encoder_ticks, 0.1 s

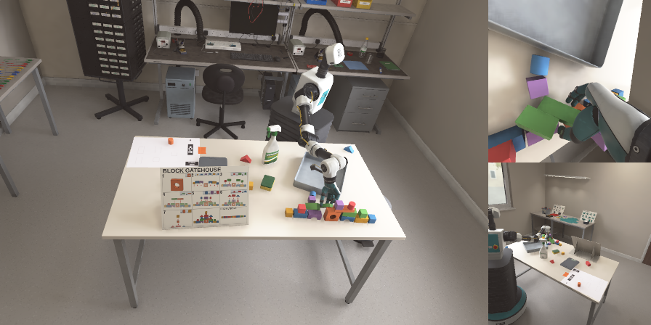R joints 59 44 52 34 -90 -111, 542 -660 55, 21 -63 -74, 28 77 -58, 50, tips 15 14 124, 24 80 125, 6 80 125, -10 40 66, -21 39 60. Torso joints 226. Base. Camera 871 -1894 1256, -45 63 -63, 76 64 10
2720,2548,2636,2437,1027,788,50,15,14,124,24,80,125,6,80,125,-10,40,66,-21,39,60,226,0,0,2048

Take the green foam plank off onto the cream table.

2721,2548,2633,2436,1028,787,51,15,14,124,24,80,126,6,80,125,-10,40,66,-21,39,60,226,0,0,2048
